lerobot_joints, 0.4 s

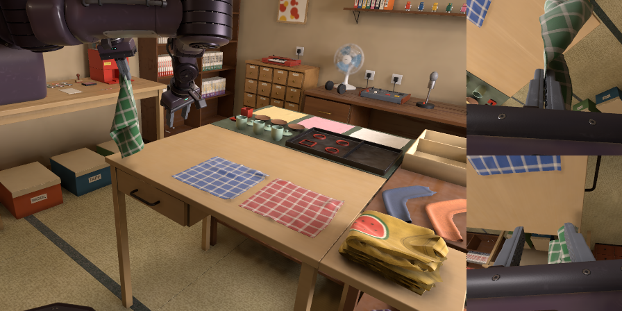R joints 100 63 -112 117 -46 1 55, 491 -156 1009, 28 43 -86, -96 12 -26, 50. L joints 125 27 -115 113 -68 6 29, 493 86 1104, 32 0 -95, -54 82 -18, 2. Torso joints 800. Base. Camera -244 -889 1332, 76 52 -39, 59 -81 6
{"right_j1.pos": 100.3, "right_j2.pos": 63.0, "right_j3.pos": -111.9, "right_j4.pos": 116.5, "right_j5.pos": -45.7, "right_j6.pos": 0.7, "right_j7.pos": 55.4, "right_grip.pos": 46, "left_j1.pos": 124.7, "left_j2.pos": 27.2, "left_j3.pos": -115.3, "left_j4.pos": 113.1, "left_j5.pos": -68.1, "left_j6.pos": 6.2, "left_j7.pos": 28.8, "left_grip.pos": 2, "t1.pos": 800.0, "forward.pos": 0.0, "left.pos": 0.0, "turn_left.pos": 0.0}

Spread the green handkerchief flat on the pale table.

{"right_j1.pos": 96.8, "right_j2.pos": 63.2, "right_j3.pos": -112.1, "right_j4.pos": 114.8, "right_j5.pos": -40.7, "right_j6.pos": 3.6, "right_j7.pos": 53.6, "right_grip.pos": 46, "left_j1.pos": 126.9, "left_j2.pos": 27.0, "left_j3.pos": -117.7, "left_j4.pos": 113.3, "left_j5.pos": -66.2, "left_j6.pos": 8.4, "left_j7.pos": 12.8, "left_grip.pos": 0, "t1.pos": 799.8, "forward.pos": 0.1, "left.pos": -0.1, "turn_left.pos": 0.0}
